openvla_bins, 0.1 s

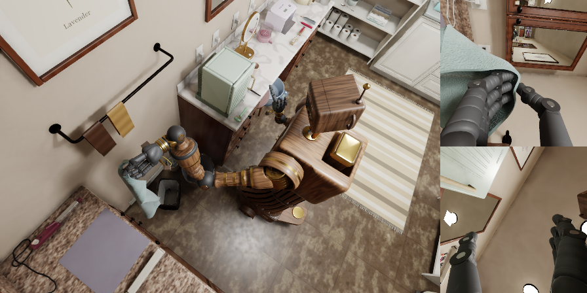R 343 -322 1350, -32 -55 -77, 32 71 -63, 126, tips 0 -75 145, 23 74 147, 0 74 147, -23 74 147. L -337 97 806, -69 62 -37, 10 -42 -90, 5, tips 0 12 145, 23 -9 146, 0 -11 147, -23 -9 147. Camera 2105, 10 -42 -90

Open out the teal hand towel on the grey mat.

128 128 128 128 128 128 255 128 128 128 128 128 128 128 128 128 128 128 128 123 134 131 128 129 131 5 128 128 128 128 128 128 128 128 128 128 128 128
